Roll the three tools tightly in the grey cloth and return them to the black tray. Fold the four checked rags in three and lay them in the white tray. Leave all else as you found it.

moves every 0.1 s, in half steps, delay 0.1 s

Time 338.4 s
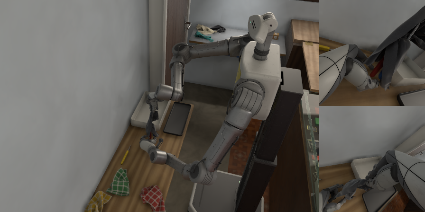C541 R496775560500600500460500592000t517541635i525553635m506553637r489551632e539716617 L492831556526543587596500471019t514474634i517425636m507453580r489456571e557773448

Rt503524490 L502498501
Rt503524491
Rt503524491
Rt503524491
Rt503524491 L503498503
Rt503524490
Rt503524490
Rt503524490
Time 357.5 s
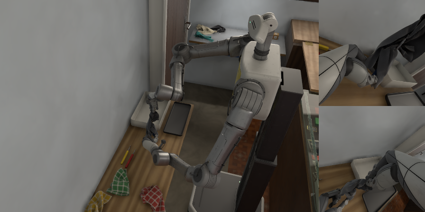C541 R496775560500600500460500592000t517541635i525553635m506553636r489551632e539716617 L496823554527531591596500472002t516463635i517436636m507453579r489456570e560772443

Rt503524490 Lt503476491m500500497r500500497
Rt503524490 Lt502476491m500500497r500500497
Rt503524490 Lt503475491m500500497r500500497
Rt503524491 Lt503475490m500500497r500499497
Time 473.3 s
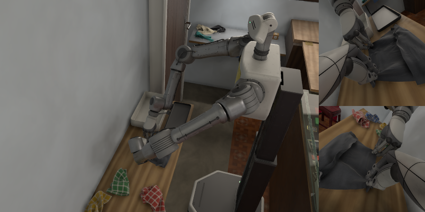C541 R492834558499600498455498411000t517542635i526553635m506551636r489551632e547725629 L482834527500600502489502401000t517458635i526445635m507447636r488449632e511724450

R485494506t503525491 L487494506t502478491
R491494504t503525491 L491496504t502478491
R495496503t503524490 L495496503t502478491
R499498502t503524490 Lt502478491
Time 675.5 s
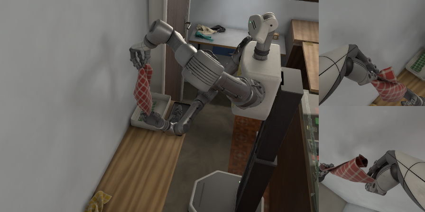C541 R493746523487414451405498530015t516533634i525564636m507565636r488567631e581773599 L484680532500600500585500447000t517458634i527447635m505447636r488448632e539622435

Rt501505500i500494500m500494500r500495500 Lt503477490
Rt501505500i500494500m500494500r500495500 Lt503477490
Rt501505500r500495500 Lt503476490
Rt501505500i500496499m500496499r500495500 Lt503476490
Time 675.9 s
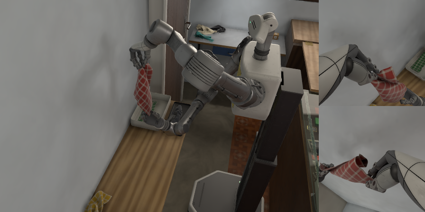C541 R493746523487414451405498530000t517540635i525557636m507556636r488559631e581773599 L484680532500600500585500447000t517458634i527447635m505447636r488448632e539622435

Rt501505500i500495499m500495500r500495500 Lt503477490
Rt501507500r500495500 Lt503477490
Rt501508499m500496499r500496500 Lt503476490
Rt502513496i498494498m499495497 Lt503476490
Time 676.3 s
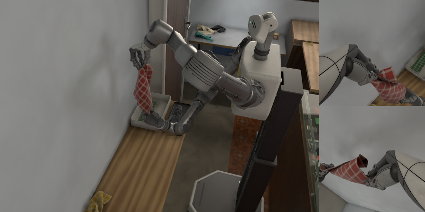C541 R493746523487414451405498530000t517541636i526554636m507554637r488553632e581773599 L484680532500600500585500447000t517458634i527447635m505447636r488448632e539622435

Rt503524491i496488495m499492495 Lt503477490
R503496503502500499500t504532486i495484493m499489494 L504498499t503477490
R507496513510498497500t504532487 L501498487504498499500t503476490
R511494520519496495500t504531487 L498498476507496496500t503476490
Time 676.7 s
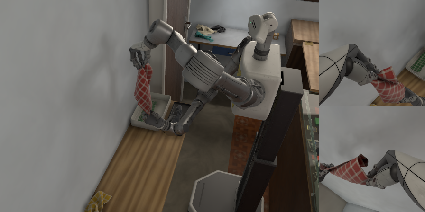C541 R493746523487414450405498530000t517543636i525553635m507553636r488552632e581773599 L484680532500600500585500447000t517458634i527447635m505447636r488448632e539622435

R513492526525496493500t504530487i495484493 L498498469507496496500t503477490
R513490527525496493500t504530487 L498500468507496496500t503477490
R513488527528496495500t504530487 L497502466509496494500t503476490
R512488528529494492500t504530487 L497504464511496493500t503476490
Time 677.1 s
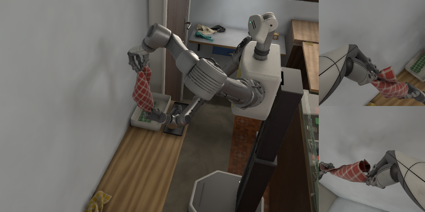C541 R495745527484424437404498527000t517544635i527553635m508553637r488552632e586774612 L483680526503600506587500450000t517458634i527447635m505447636r488448632e541627428

R510486528531494492500t504530487e518490568 L496508462511496495500t503476490
R510482528531494494500t504530487 L498508461509496496500t503477490
R510480530533494493500t504529487 L498510459509494496500t503477490
R512476530533494493500t504529487e512478561 L498512461511494493500t503476490
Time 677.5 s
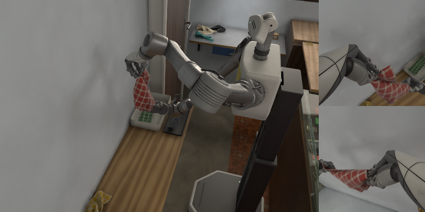C541 R496743532483442421403499522000t517544635i527552635m508553637r488552632e591773626 L481682517507599514588500453000t517458634i527447635m505447636r488448632e545633420

R515468527534492495500t504529487e457420604 L500516461513496493500t503476490
R511464524536490497500t504529487 L498518461513496494500t503476490
R504468524538492494500t504529487 L499522463513494494500t503477490
R504468524540492494500t504529487 L500522463511494495500t503477490
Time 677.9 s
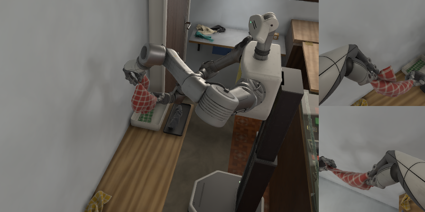C541 R499739537485464408401498517000t517544635i527552635m508553637r488552632e585758646 L481686509511597523590500456000t517458634i527447635m505447636r488448632e549639412

R504464522540492496500t504529487 L502522462511494495500t503476490
R505462519538492496500t503529487 L504522462513494494500t503476490
R505460517538492496500t503529487e441310526 L505524464513494494500t503477490
R502460516541492498500t503529487e446296508 L503526466513496494500t503477490
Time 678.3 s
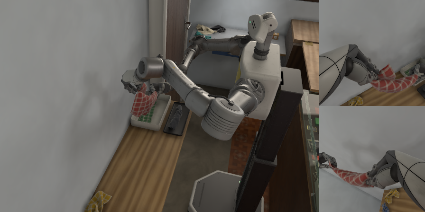C541 R500732541490495401401499511000t517545635i527553635m508553637r488552632e566710664 L480692500514593534592500461000t517458634i527447635m505447636r488448632e555648403

R498460515541494498500t503529487e457294486 L503526470513496494500t503477490e507512494
R497460513539494498500t503529487e469300467 L503528470513494494500t503476490i494513494e519518485
R499458511537494499500t503529487e481310451 L507526473514494496500t503477490
R500460506537494499500t503529487e491320436 L507528473512494497500t503477490
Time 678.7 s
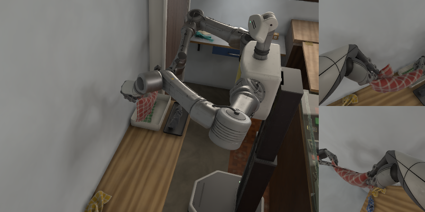C541 R501726543494520402400499506000t518545635i527553635m508553637r488552632e560679661 L480697494517589543593500464000t517458634i527447635m505447636r488448632e559651400

R499456502537494499500t503529487e499326418 L508526477512494497500t503477490
R497460503537494499500t503529487e508336405 L509528481511496495500t503477490
R494460502535494501500t503529487e517354398 L509528485511496495500t503477490
R496460499533494502500t503529487e525374398 L507526488512496497500t503477490
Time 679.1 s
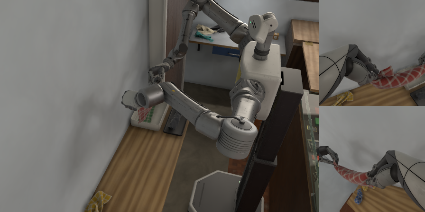C541 R501719544500544410400500500000t518545635i527553635m508553637r488552632e560643646 L481704489518584551594500467000t517457634i527447635m505447636r488448632e564656396

R496462499531496500500t503529487e528394402 L507526488510496497500t503477490
R497464497529496501500t503529487e527412408 L510524489510496497500t503477490
R497468495526496504500t503529487e527428414 L511522493510496497500t503477490
R497472495521498503500t503529487e525444423 L509518496508496498500t503477490
